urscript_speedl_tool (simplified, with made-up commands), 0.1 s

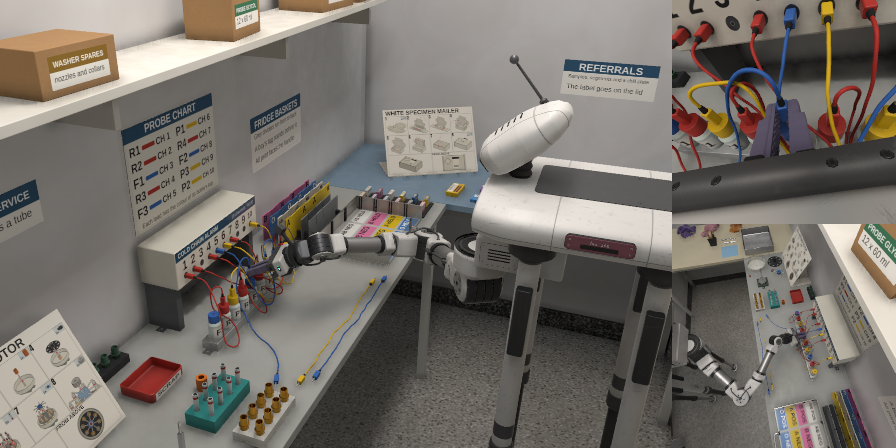R -242 955 1702, -89 43 15, 17 0 99, 11. Base. Camera 1934, 0 43 90, 100 0 0

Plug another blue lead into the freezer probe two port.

speedl(in_tool([-0.024, -0.004, 0.010, 0.00, 0.00, 0.00]), a=5)
rq_move(255)
set_base([0.000, 0.000, 0.00])
